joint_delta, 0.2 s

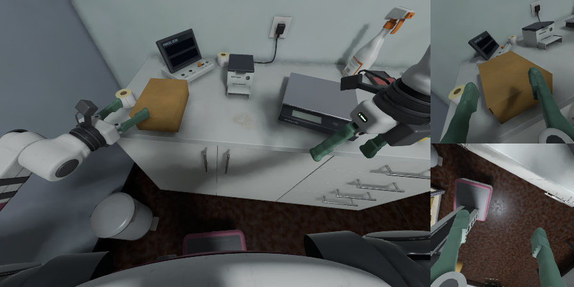R joints 7 131 125 -51 74 -151, 271 -287 156, 0 0 -100, 0 -100 0, 100. L joints 7 65 127 -129 32 18, 478 221 125, 89 -43 -16, -44 -90 -6, 82. Torso joints 685. Camera 123 -5 423, 58 -4 -81, -7 -100 0

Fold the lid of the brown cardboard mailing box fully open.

L502470482443484599500
